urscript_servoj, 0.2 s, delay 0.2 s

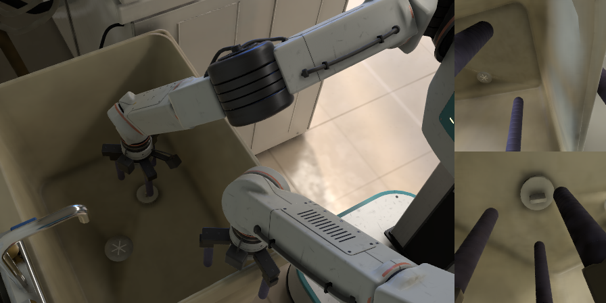R joints 92 -6 -40 84 -113 47 96, 559 -461 65, 0 0 -100, 0 100 0, 80. L joints 106 5 60 97 85 71 -116, 506 -92 266, 0 0 -100, 0 100 0, 116. Torso joints 665. Camera 765 198 1215, -31 -45 -83, -87 49 5
servoj([1.6137, -0.1029, -0.6918, 1.4602, -1.9699, 0.8220, 1.6727]) # right
rq_move(79) # right
servoj([1.8489, 0.0885, 1.0394, 1.6887, 1.4773, 1.2388, -2.0259]) # left
rq_move(0) # left
set_torso([0.665])

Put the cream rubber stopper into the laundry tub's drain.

servoj([1.6281, -0.1265, -0.6586, 1.4935, -1.9546, 0.7853, 1.6827]) # right
servoj([1.8438, 0.0860, 1.0367, 1.6859, 1.4742, 1.2349, -2.0231]) # left
set_torso([0.668])
